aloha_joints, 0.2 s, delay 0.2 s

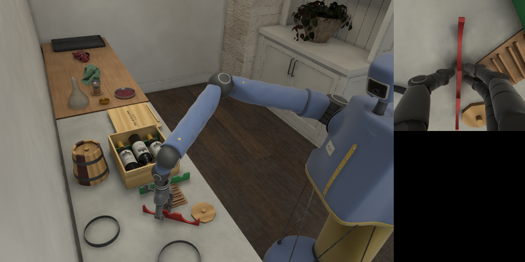R joints 104 8 -119 73 -70 21 -93, 894 9 29, -2 -3 -100, -38 -92 4, 18, tips 0 -21 177, 15 20 178, -15 20 178. Torso joints 618. Base. Camera 887 858 1101, -12 -80 -59, -99 11 5
[1.816, 0.147, -2.076, 1.282, -1.227, 0.364, -1.617, 0.12, 0.000, -0.021, 0.177, 0.015, 0.020, 0.178, -0.015, 0.020, 0.178, 0.618, 0.000, 0.000, 0.000]

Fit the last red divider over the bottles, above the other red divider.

[1.816, 0.147, -2.076, 1.282, -1.227, 0.363, -1.616, 0.00, 0.000, -0.012, 0.177, 0.015, 0.009, 0.178, -0.015, 0.011, 0.178, 0.618, 0.000, 0.000, 0.000]
